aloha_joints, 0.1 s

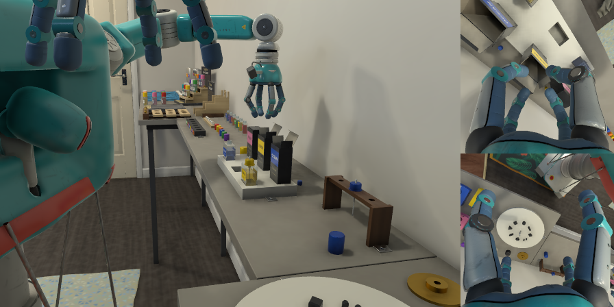R joints 104 56 -55 121 124 -102 5, 294 -140 324, 0 0 -100, 0 100 0, 126, tips 0 -73 123, 72 0 123, 0 72 123, -72 0 123. L joints 44 103 -41 98 -75 88 -144, 371 550 181, -1 -2 -100, -91 -42 1, 36, tips 0 25 123, 25 0 123, 0 -25 123, -25 0 123. Torso joints 467. Base. Camera 424 -423 321, -14 96 -25, 99 15 1
[0.760, 1.802, -0.722, 1.714, -1.304, 1.542, -2.519, 0.29, 0.000, 0.025, 0.123, 0.025, 0.000, 0.123, 0.000, -0.025, 0.123, -0.025, 0.000, 0.123, 1.821, 0.976, -0.962, 2.109, 2.156, -1.779, 0.080, 1.00, 0.000, -0.073, 0.123, 0.072, 0.000, 0.123, 0.000, 0.072, 0.123, -0.072, 0.000, 0.123, 0.467, 0.000, 0.000, 0.000]

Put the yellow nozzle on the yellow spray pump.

[0.812, 1.787, -0.800, 1.586, -1.311, 1.546, -2.480, 0.28, 0.000, 0.025, 0.123, 0.025, 0.000, 0.123, 0.000, -0.024, 0.123, -0.025, 0.000, 0.123, 1.817, 0.976, -0.965, 2.114, 2.152, -1.775, 0.081, 1.00, 0.000, -0.073, 0.123, 0.072, 0.000, 0.123, 0.000, 0.072, 0.123, -0.072, 0.000, 0.123, 0.469, 0.000, 0.000, 0.000]
